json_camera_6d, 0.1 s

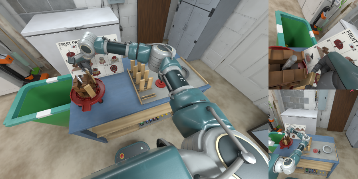R -297 -113 573, 2 58 82, -91 -33 26, 17, tips 15 24 124, 15 67 125, 6 45 62, -10 43 56, -22 42 51. Base. Head -18 55. Camera 586, 0 -57 -82
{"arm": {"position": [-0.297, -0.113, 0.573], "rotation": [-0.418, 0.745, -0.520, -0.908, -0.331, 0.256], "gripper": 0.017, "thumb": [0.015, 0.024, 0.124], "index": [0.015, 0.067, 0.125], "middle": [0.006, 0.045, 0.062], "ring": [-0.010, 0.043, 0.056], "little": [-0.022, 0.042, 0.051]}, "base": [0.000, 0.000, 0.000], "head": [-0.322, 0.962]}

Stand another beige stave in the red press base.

{"arm": {"position": [-0.298, -0.111, 0.577], "rotation": [-0.418, 0.745, -0.519, -0.908, -0.332, 0.255], "gripper": 0.002, "thumb": [0.017, 0.050, 0.116], "index": [0.019, 0.042, 0.116], "middle": [0.006, 0.044, 0.063], "ring": [-0.010, 0.043, 0.056], "little": [-0.021, 0.042, 0.051]}, "base": [0.000, 0.000, 0.000], "head": [-0.321, 0.961]}
